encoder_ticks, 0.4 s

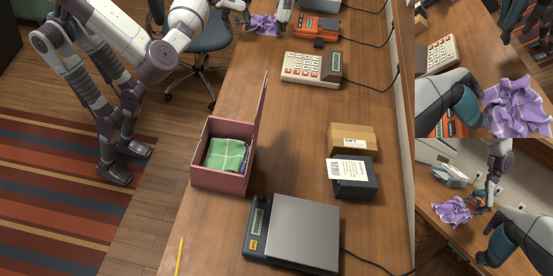R joints 73 0 -89 103 3 -86 74, 518 346 827, 19 8 -98, 90 39 21, 30, tips 21 23 153, 22 93 155, 9 54 93. L joints 115 61 -124 84 105 -54 -54, 654 508 785, -19 43 -88, -29 83 47, 30, tips 21 -23 153, 22 -93 154, 9 -54 93. Torso joints 476. Base. Camera 1004 -1024 1743, -28 60 -75, 91 42 0
2878,2044,1036,3219,2084,1066,2887,30,21,23,153,22,93,155,9,54,93,3356,2744,638,2999,3242,1438,1429,30,21,-23,153,22,-93,154,9,-54,93,476,0,0,2048

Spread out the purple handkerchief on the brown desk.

2879,2044,1036,3218,2084,1067,2887,30,21,24,153,22,93,155,9,54,93,3347,2740,647,2999,3249,1447,1428,30,21,-23,153,21,-93,155,9,-54,93,476,0,0,2048
